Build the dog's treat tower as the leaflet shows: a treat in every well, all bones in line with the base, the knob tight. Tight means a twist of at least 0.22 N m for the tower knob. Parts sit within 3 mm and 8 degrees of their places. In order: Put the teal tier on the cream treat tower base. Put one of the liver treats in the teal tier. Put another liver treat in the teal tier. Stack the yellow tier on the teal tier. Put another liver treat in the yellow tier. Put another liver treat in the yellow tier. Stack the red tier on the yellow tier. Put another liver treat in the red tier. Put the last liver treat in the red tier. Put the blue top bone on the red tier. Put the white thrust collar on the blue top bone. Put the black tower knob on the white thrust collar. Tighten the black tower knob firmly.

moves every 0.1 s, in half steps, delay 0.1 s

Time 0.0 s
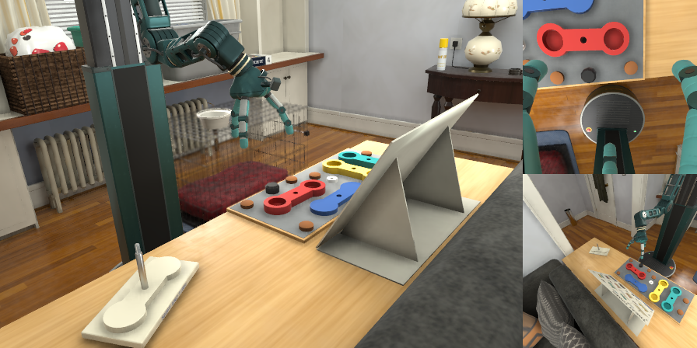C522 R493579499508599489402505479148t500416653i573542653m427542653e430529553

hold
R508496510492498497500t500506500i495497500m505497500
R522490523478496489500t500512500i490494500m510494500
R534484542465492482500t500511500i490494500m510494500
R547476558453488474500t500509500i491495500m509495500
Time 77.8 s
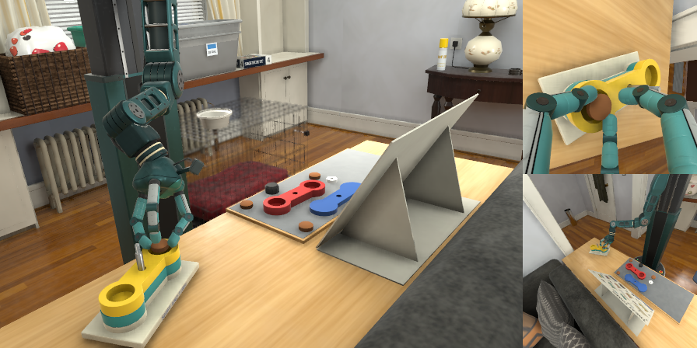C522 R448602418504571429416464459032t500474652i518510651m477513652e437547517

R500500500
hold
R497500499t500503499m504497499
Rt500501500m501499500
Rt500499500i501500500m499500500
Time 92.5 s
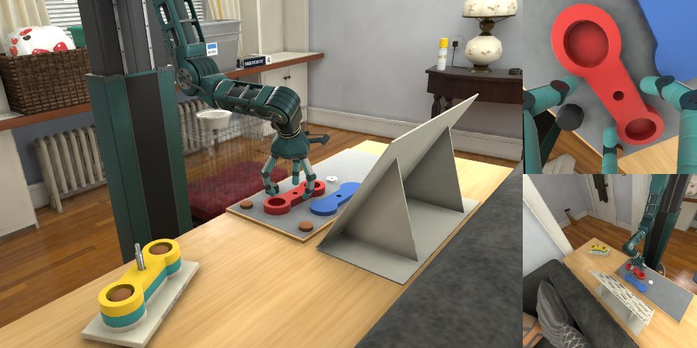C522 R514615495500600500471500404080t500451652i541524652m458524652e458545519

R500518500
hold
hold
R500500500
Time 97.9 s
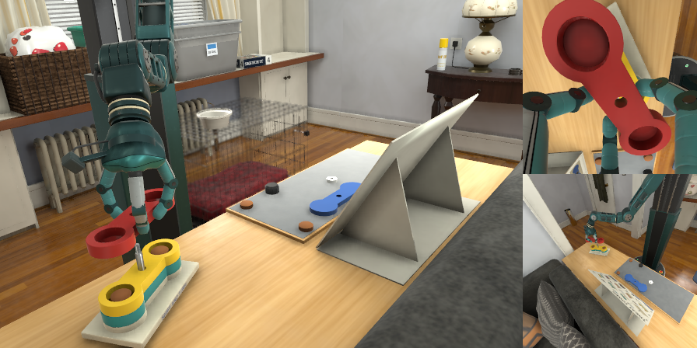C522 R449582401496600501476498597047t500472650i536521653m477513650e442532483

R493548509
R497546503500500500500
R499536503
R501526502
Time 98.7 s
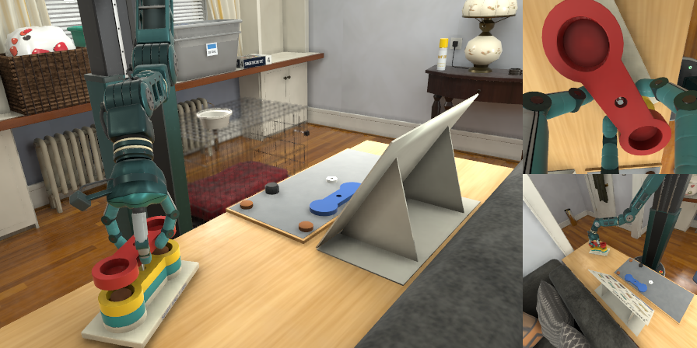C522 R447597403496600501476498597047t500472650i536521653m477513650e441533485

hold
R500518500
R500536500
R501536502
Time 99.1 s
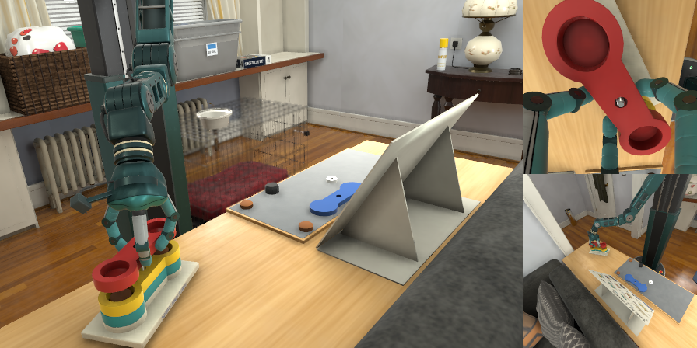C522 R447599403496600501476498597047t500473650i536521653m477513650e441533485

R500522500
R500510500
hold
hold
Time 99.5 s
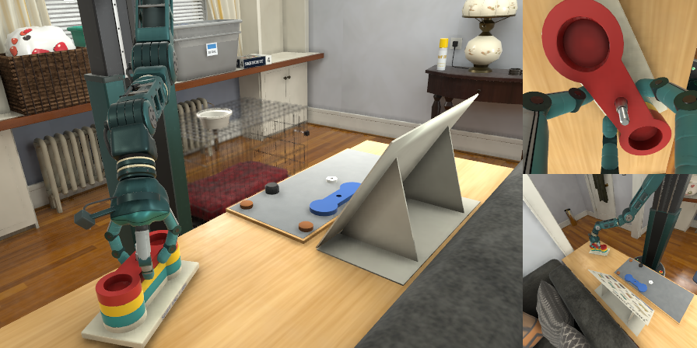C522 R447604403496600501476498597047t500473650i536521653m478513650e442532484

R501502502t500507498i477487493m511494496
Rt500497500i488493497m500500499
Rt500485502i500500499m487507502
Rt500482502i504502500m483510502
Rt500483502i504503500m482510502
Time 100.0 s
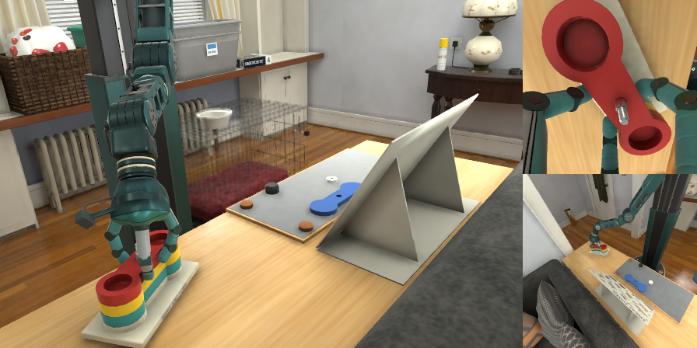C522 R447604403496600501476498597052t500468651i536521652m475514650e442533484

Rt500493500i504503500m490506500
Ri502501500m497502500
Rt500501500
R499484498m501499500
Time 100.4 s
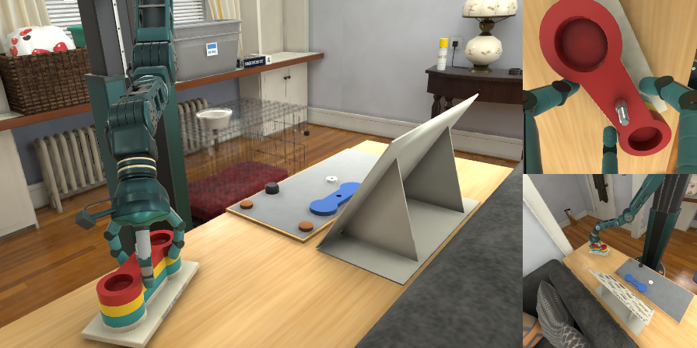C522 R447605403496600501476498597078t500453652i541523652m459524652e442533484

R499458498
R500440504495492504500
R502438516486476514500
R505452528477462522500
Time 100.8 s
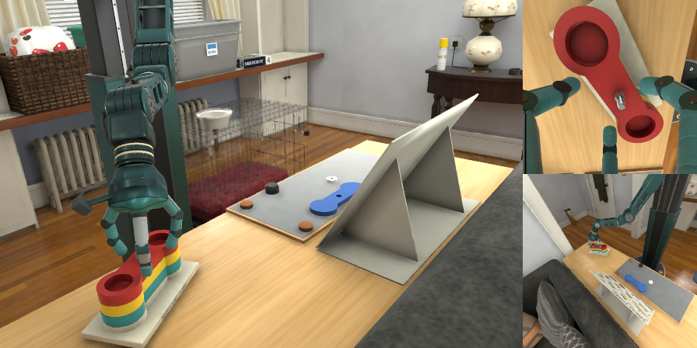C522 R447597403495600499474499597077t500453652i541523652m460523652e442534486

R509472537472454526500
R509486544471450529500
R511492547470448532500
R512492551470448532500
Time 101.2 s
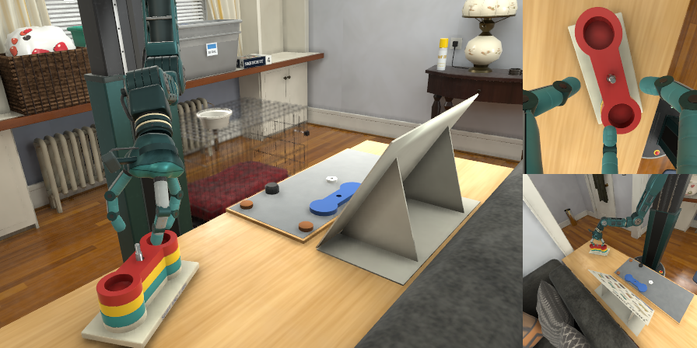C522 R448590409480595477445509583077t500453652i541523652m460523652e442543503

R515492554472448531500
R522492560473448528500t500506500i495497500m505497500
R526496565474446528500t500511500i490494500m510494500
R531504572476442525500t500512500i490494500m510494500
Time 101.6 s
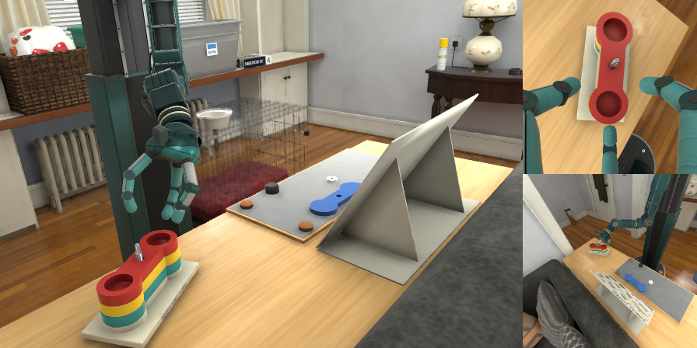C522 R451587420475582448416508554075t500455653i540523652m461523652e440548524

R537512576479440522500t500502500i497499500m502499500
R539520579484438519500t500508498i491495498m509495498
R539524579488436518500t500503500i497498500m503498500
R539526579490436517500t500506498i493496498m507496498
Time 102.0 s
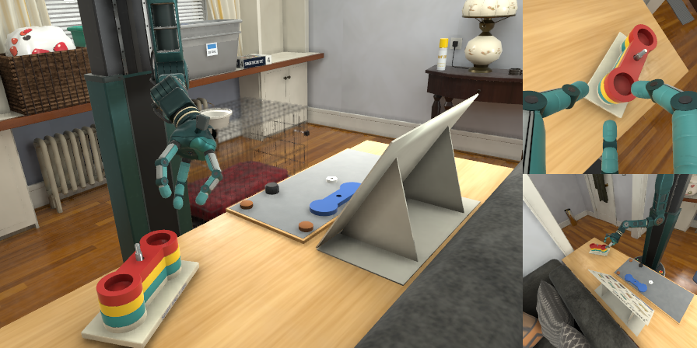C522 R459589436489569428401497513055t500465652i531518652m469518652e437548544

R538524577492436516500t500499501i500500501m499500501
R535522576493436516500
R530518574496434517500i502501501
R527518571499434518500
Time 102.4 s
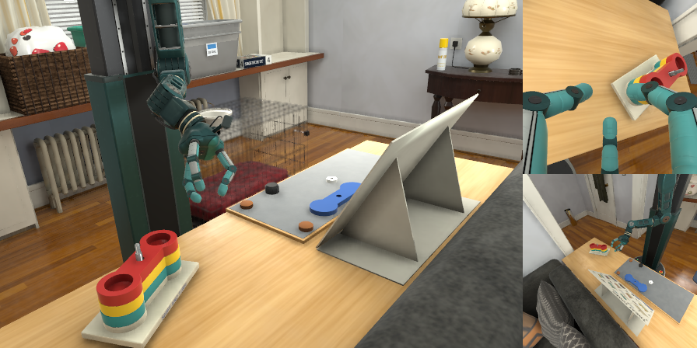C522 R468594452516564425407485467047t500468652i527516652m473516652e437546555

R524518566499434518500
R526520563498436516500
R525520561498436516500
R524520559496434517500
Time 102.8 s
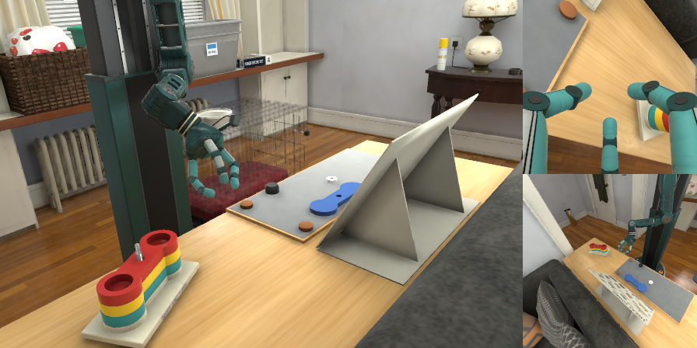C522 R475597468542566437435473429049t500467653i528516652m472516652e438546557

R523520557495434515500
R520522555498438512500
R516526550499444509500
R513528538498456505500
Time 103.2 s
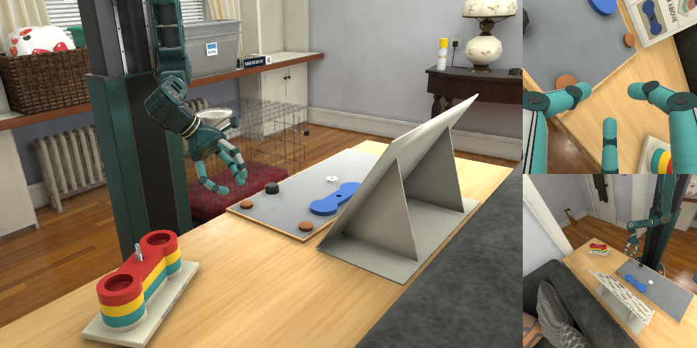C522 R481602481560569460477466409049t500467653i528516652m472516652e437547553

R508528525499470503500
R503522514499484503500
hold
hold
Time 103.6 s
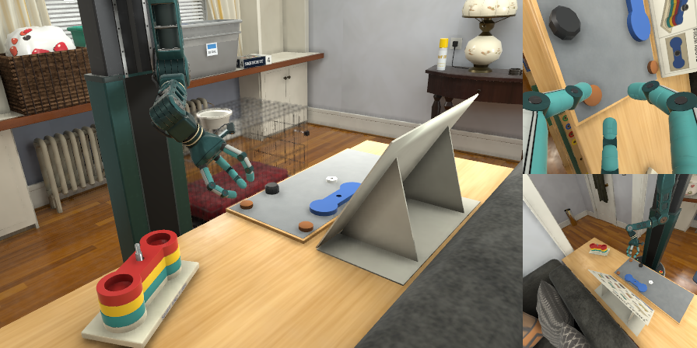C522 R483607487566570474501464407049t500467653i528516652m472516652e437547550

hold
hold
R513514495
R522528491
R521532494
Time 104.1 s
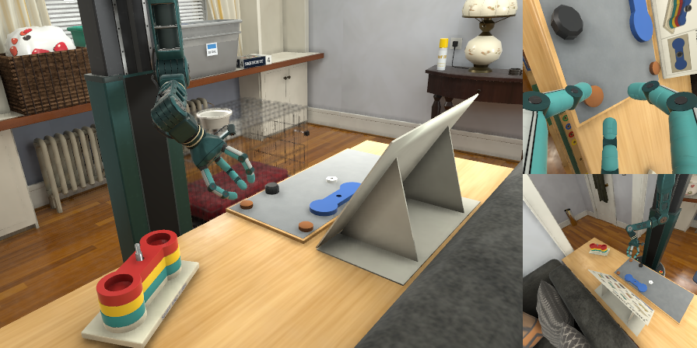C522 R484609487566571474501464407049t500467653i528516652m472516652e436547550

R511530495
R506524498
R501520502
R501512502
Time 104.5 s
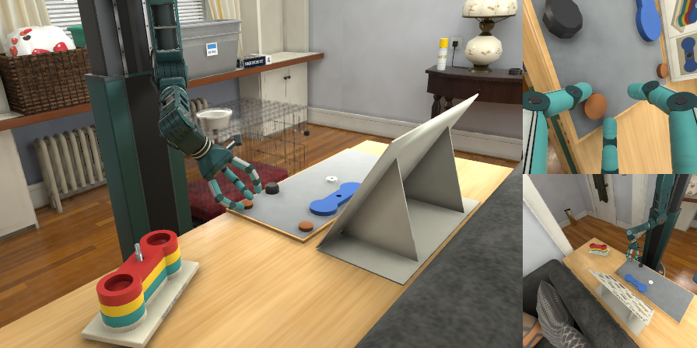C522 R487615486566570474501464407049t500467653i528516652m472516652e436548546

R500506500501500502500
R499504498
Rt500501500i498499500m502499500
Rt500502500i497498499m503498499
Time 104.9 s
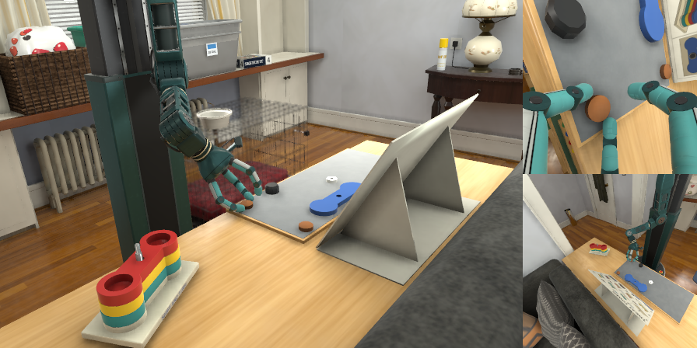C522 R487616486566571474501465406047t500469652i528516652m472516652e436548546

R499506498t500505499i492496498m507496498
Rt500508498i489494496m511494496
Rt500507498i490494497m510494497
Ri494497498m507496498
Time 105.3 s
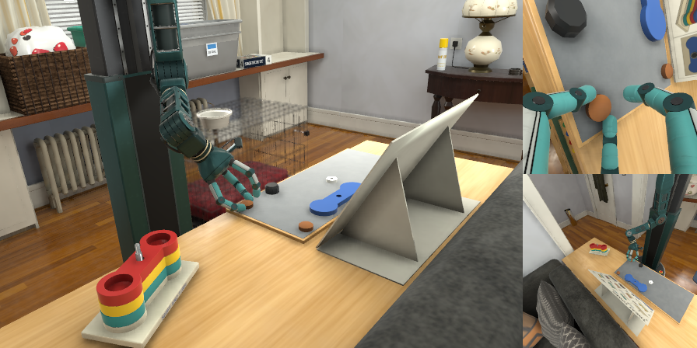C522 R487617486566571475501465406035t500473651i521512650m477513651e436548545

Rt500506498i497498499m507496497
Rt500507499i498499500m508496498
R499502498t500507498m508495497
Ri498499500
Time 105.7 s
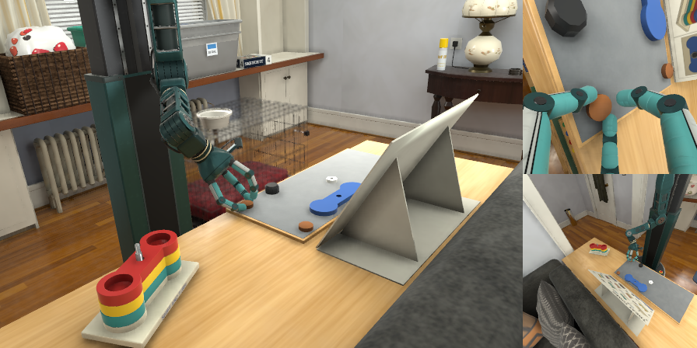C522 R487617486566571474501465406029t500475651i515509648m478513651e436548545

hold
hold
R501474497
R498448490500504500500
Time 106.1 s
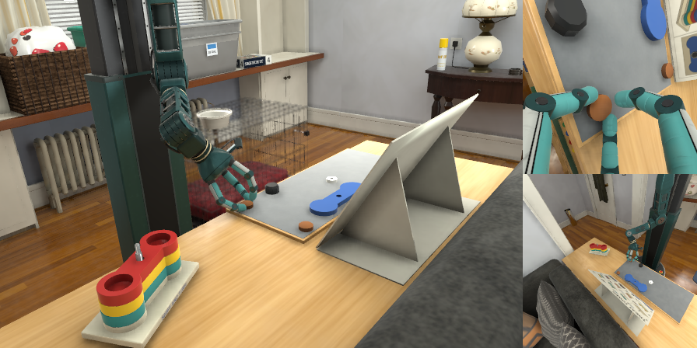C522 R487616486566571474501465406027t500475651i513508648m478513651e436548545

R485434467500516500500t500503499i503502501m506496498
R470438441500528500500t500504499i502501501m507496498
R455452415500538500500t500505498i501500500m508495497
R446470399500542500500t500507498i498499499m509495497
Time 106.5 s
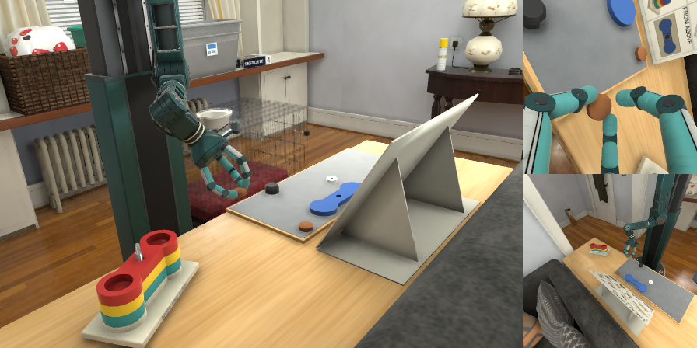C522 R482603477561571465488465407029t500475652i515509649m478513651e437548546

R442476394499542498500t500506498i500500499m507496497
R442474394499540498500t500505499i501501501m506497498
R442472394500540500500t500502499i505503502m502499499
R443472396498540501500
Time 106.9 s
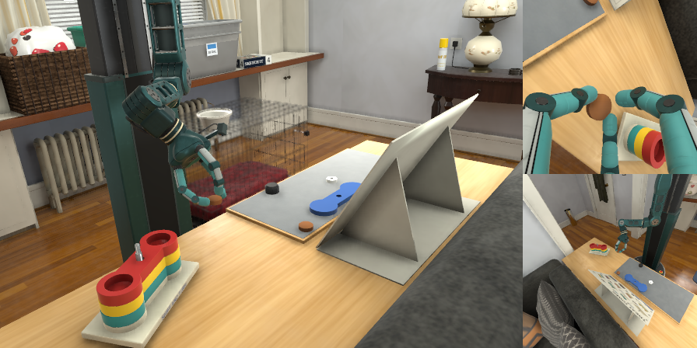C522 R469598454549571449461465415029t500474652i515509649m478512652e439549536

R443476396499542503500
R443480396501542502500m503498499
R445484401500542500500t500504499i500500501m504497498
R451490412498538501500i499500500
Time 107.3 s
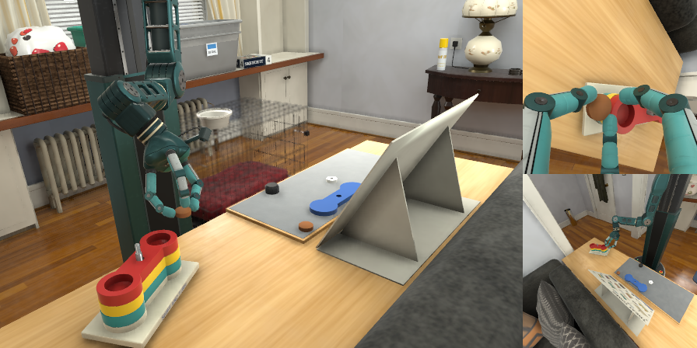C522 R456593431531571437437465430032t500474652i519511650m477513652e437548522

R463504435498530501500i498499499m505496498
R476518458498520501500t500505499i497498499m506496498
R488524481500510500500t500506498i497498499m508495498
R495522493500504500500t500507498i496498499m508495497
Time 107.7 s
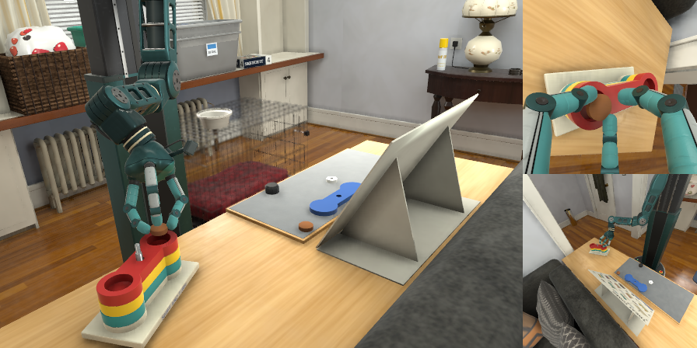C522 R449595418518571432425465444030t500474652i516510650m478513651e436546514

R497514499i499499499m507495497
R500506500t500503499i503502501m503498499
hold
hold
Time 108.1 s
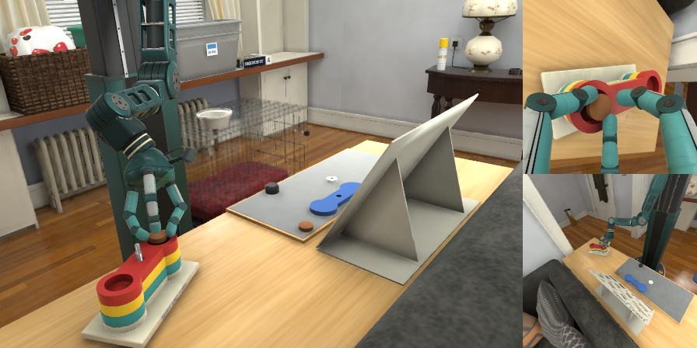C522 R448597418517571431424465445030t500475652i516509650m478513652e435546513

R501500502
R502500504t500502499m503498499
Rt500501500m501499500
Rt500499500m499500500
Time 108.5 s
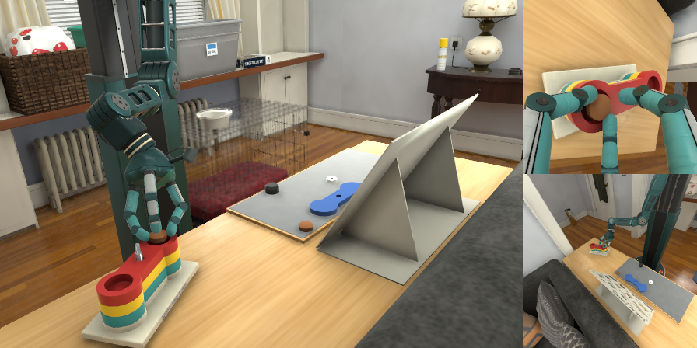C522 R448597418517571431424465445032t500475652i518510650m477513652e435546513

Rt500498500
Rt500497500i502501500m499501500
Rt500496500i503502500m498501500
Rt500496501i503502500m497502500
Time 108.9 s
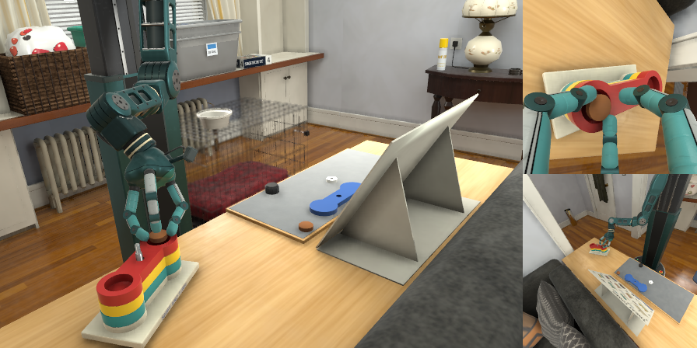C522 R448597418517571431424465445034t500473652i519511650m476514652e435546513

Rt500495501
Rm497502500
Rt500495501
R500498500t500494501i503502500m496502500
R502474499t500493501i505503501m496502500
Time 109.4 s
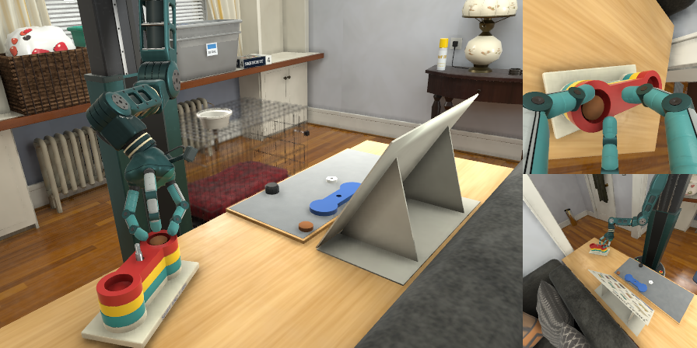C522 R448597418517571431424465445039t500471652i521512650m474515652e435546513

R512452502498500501500t500493501i505503502m498501500
R545458521493494499500t500499500i504502501m501500500
R579482546490488497500t500502500i503502501
R600508561490486497500t500503500
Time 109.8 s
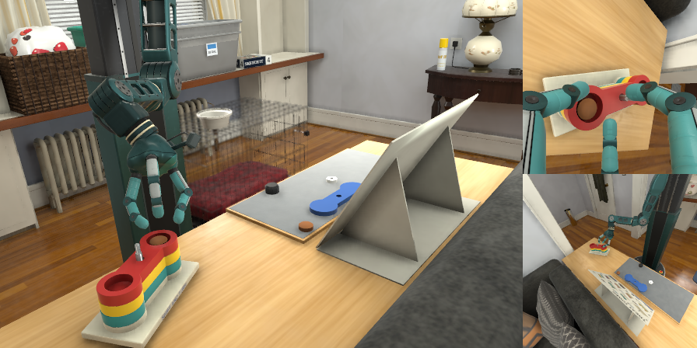C522 R452590420518570430425464444050t500464653i526515652m471517652e437547516

R609524566490484497500
R611528565495484498500
R610526563497482497500
R610528563499482498500
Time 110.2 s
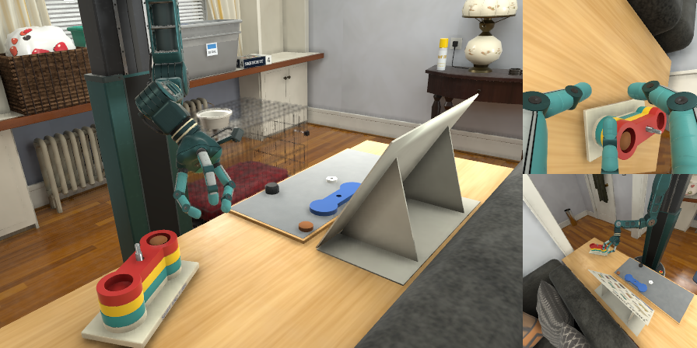C522 R475593433526565429431462439049t500467653i528516652m472516652e439549529

R607530567501484497500
R609530568502484499500
R607530567504482500500
R599528559505482502500
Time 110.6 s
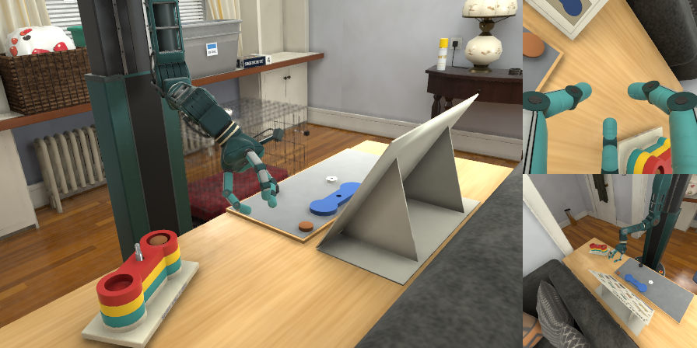C522 R499599447535565433438462431049t500467653i528516652m472516652e439549533

R584528548505486502500
R558530532505490502500
R532530520
R512518508
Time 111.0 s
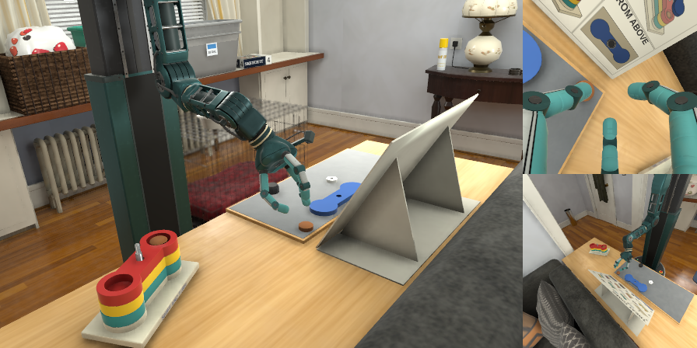C522 R516605458539568438446463424049t500467653i528516652m472516652e442549530

R502508504500498500500
hold
R499500498
R501502497
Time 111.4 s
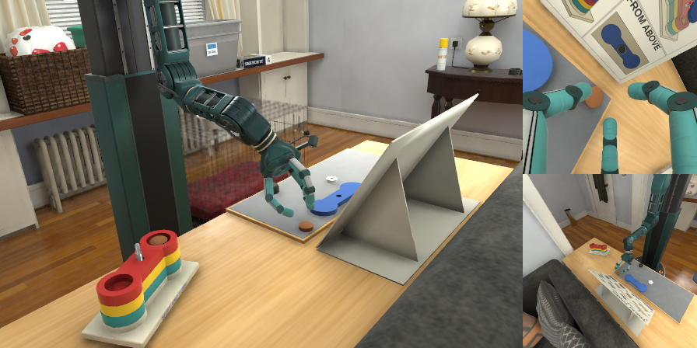C522 R518608459540568439447463424049t500467653i528516652m472516652e443549529

R508514488
R512526482
R510528483
R507528491
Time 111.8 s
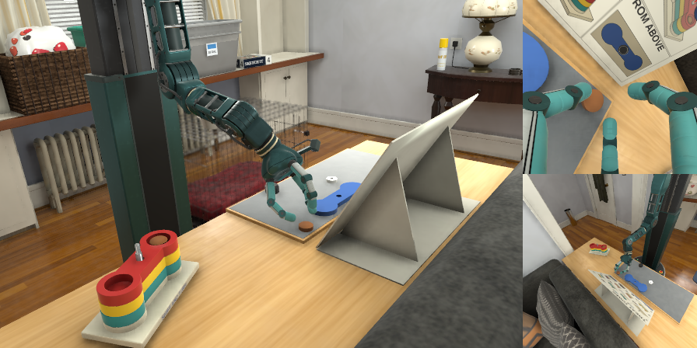C522 R519611457540568439447463424049t500467653i528516652m472516652e445548527

R504524494
R500520500t500503500i498499500m502499500
R500510500t500503499i497499499
R498508501t500506498i493496498m507496498
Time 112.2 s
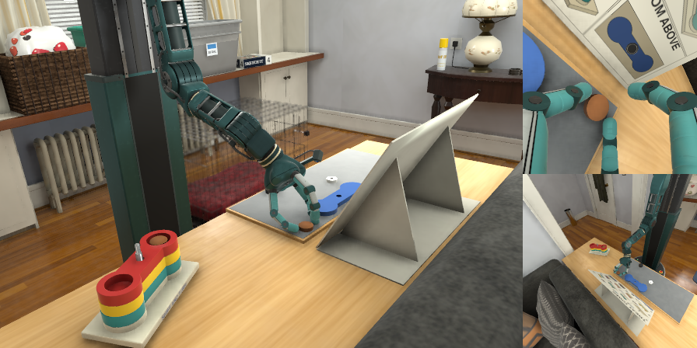C522 R520616455540568439447463424047t500468652i528516652m472516652e447548524

Rt500508498i489494497m510494497
Rt500507498i490494497m510494497
R500502500500500500500t500506498m508495497
R500502500t500507498i496497498m508495497
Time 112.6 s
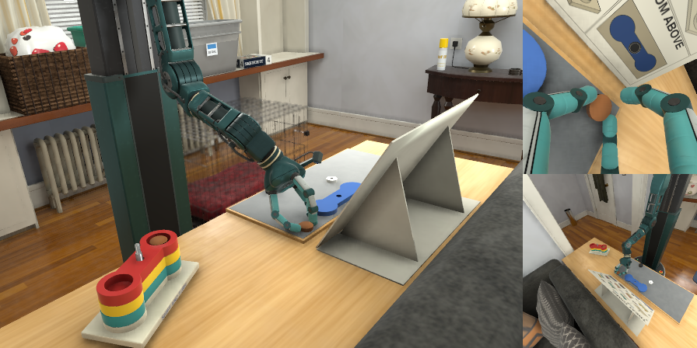C522 R520617455540568439447463424032t500474651i518510650m477513651e447548524

Rm508495497
Ri498499500
hold
hold
hold
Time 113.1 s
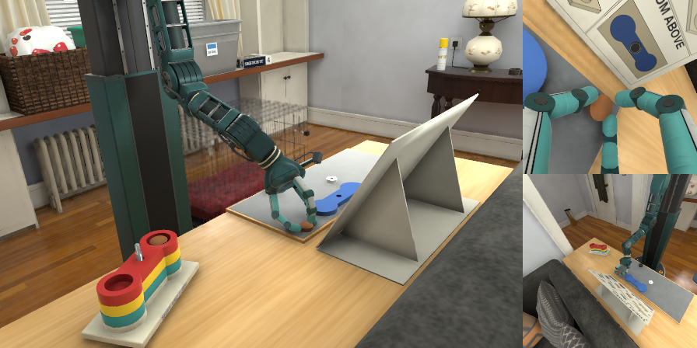C522 R520617455541568439447464424027t500475651i514508648m478513651e447548524

R499474498
R496446491500502500500
R476432467500508500500t500503499i503502501m505497498
R451438442500516500500t500504499i502501501m506496498
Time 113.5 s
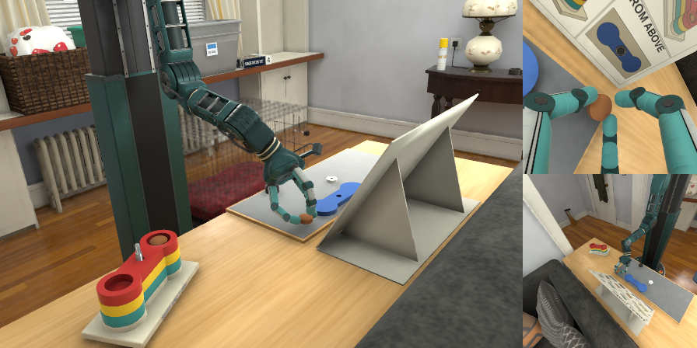C522 R519609454540568439446464424027t500475651i514508648m478513651e446548525

R430454423500520500500t500506498i501500500m507496497
R420470409500522500500t500507498i498499499m508495497
R415478407500522500500
R415476407500520500500t500508498i498499499m509495497
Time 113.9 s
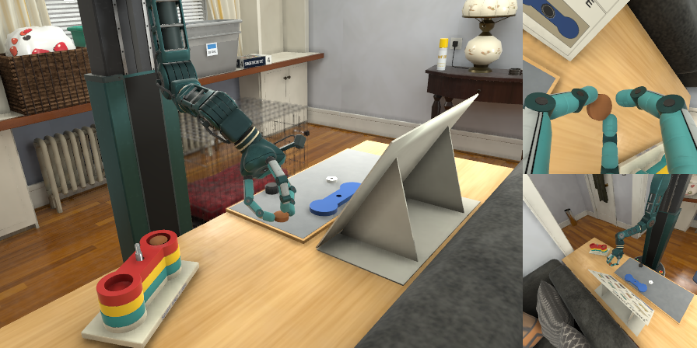C522 R504601437531569434436464432028t500475651i514508648m478513651e445548523

R416474409498518501500
R415472407498518501500
R415470407501520502500t500504499i503501502m506496498
R417468406501522502500t500502499i505503503m503498499
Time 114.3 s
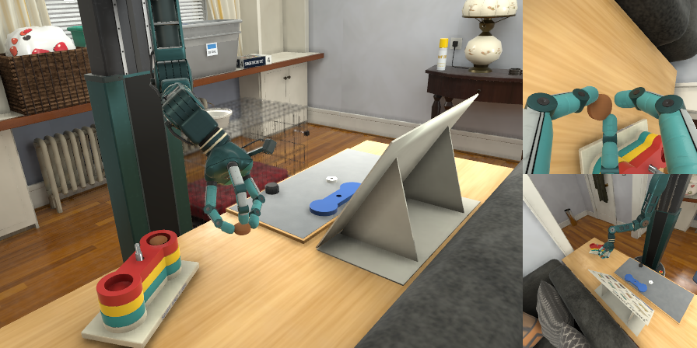C522 R485595417522568430427464442027t500476652i513508648m478513652e444546513

R418468408499522503500t500503499i504502502m505497499
R416472411499524503500t500503499i503502501m504498499
R409480418501528502500
R400490428501530502500
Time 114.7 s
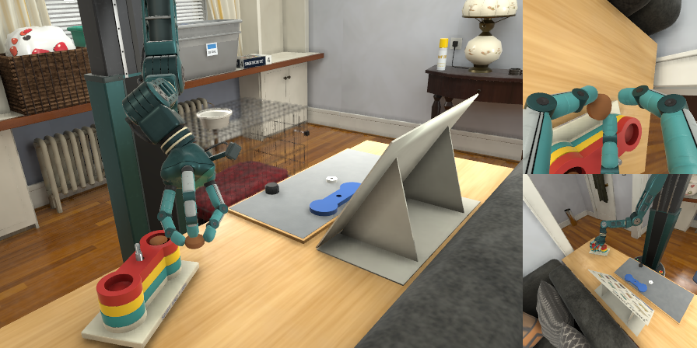C522 R466589398509568428419463455031t500475652i518510650m477513652e442541499

R396504445500528500500t500504499i499499500m506497498
R403518462499526498500i499500500m505497499
R425530479497520499500t500505498i499499499m506497498
R451534490498512501500i498499499m507496497
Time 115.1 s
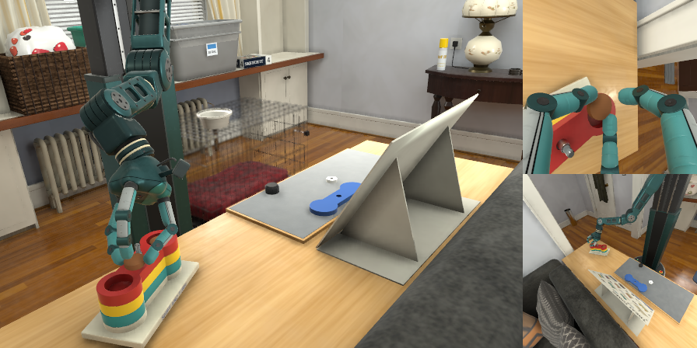C522 R445591387495569427411464472031t500475652i518510651m477513652e436537490

R475532497501506502500t500506497i497498498m508495496
R489524500t500505498i499499500m507496497
R496514500500502500500t500503499i502501501m503498499
hold
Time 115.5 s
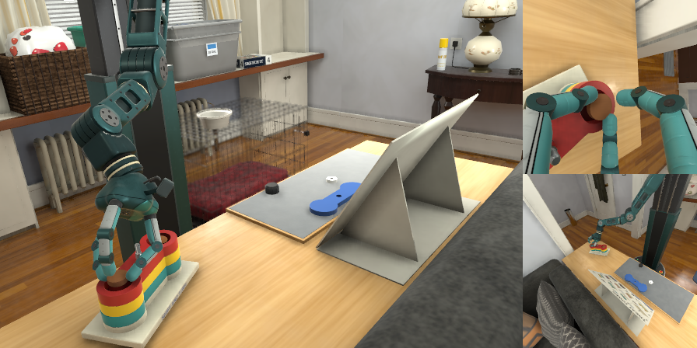C522 R439597386492568428410463475029t500475652i515509649m478513652e434535488

hold
R501500502
hold
hold
R502500504t500502499m503498499
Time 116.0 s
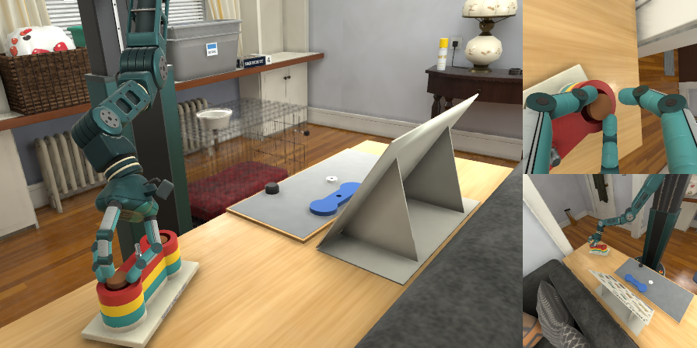C522 R439597386492568427410464476031t500475652i518510650m477513652e434535488

Rt500501500m501499500
Rt500499500m499500500
Ri501501500m499501500
Rt500498500i502501500m498501500
Rt500497500i503502500m498501500
